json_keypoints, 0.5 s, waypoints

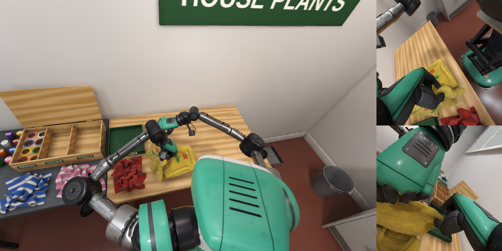R 496 123 234, 4 34 -94, 8 93 35, 0, tips 16 38 122, 16 58 124, 7 45 63, -10 43 56, -22 42 51. L 366 124 231, -3 34 -94, -9 94 34, 0, tips 16 -39 122, 16 -58 124, 6 -45 63, -10 -43 56, -22 -42 51. Base. Camera -33 188 971, 60 -24 -76, -26 -96 10
{"right": {"points": [491.9, 81.8, 346.6, 495.4, 113.7, 230.5, 497.1, 132.4, 237.4], "thumb": [15.7, 38.1, 122.3], "index": [16.0, 58.2, 123.7], "middle": [6.9, 44.6, 62.9], "ring": [-10.0, 43.4, 55.7], "little": [-21.8, 41.7, 51.1]}, "left": {"points": [369.7, 83.5, 344.0, 365.4, 133.4, 234.5, 367.2, 114.7, 227.7], "thumb": [15.8, -38.5, 122.5], "index": [16.0, -58.4, 123.8], "middle": [6.3, -45.0, 62.5], "ring": [-10.1, -43.4, 55.7], "little": [-21.9, -41.8, 50.6]}, "base": [0.0, 0.0, 0.000]}

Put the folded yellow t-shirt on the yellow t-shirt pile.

{"right": {"points": [501.4, -61.8, 237.6, 504.9, -30.1, 121.5, 506.6, -10.8, 128.6], "thumb": [16.0, 45.4, 120.3], "index": [17.1, 49.6, 120.7], "middle": [6.8, 44.4, 63.4], "ring": [-10.1, 43.7, 55.5], "little": [-21.2, 41.0, 51.7]}, "left": {"points": [379.7, -59.2, 234.7, 375.3, -9.3, 125.2, 377.2, -28.0, 118.5], "thumb": [15.9, -46.3, 119.9], "index": [17.0, -50.2, 121.2], "middle": [6.2, -45.1, 62.6], "ring": [-10.4, -42.9, 55.8], "little": [-21.4, -41.5, 50.9]}, "base": [0.0, 0.1, 0.000]}
